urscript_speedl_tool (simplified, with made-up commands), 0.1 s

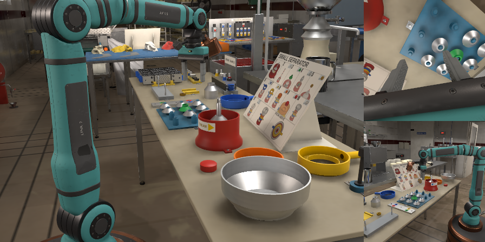R 39 265 1402, 0 100 -1, -85 1 53, 67. Camera 445, -1 30 95, 100 3 0

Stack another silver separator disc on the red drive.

speedl(in_tool([-0.066, 0.086, 0.182, 0.00, 0.00, 0.00]), a=5)
rq_move(100)
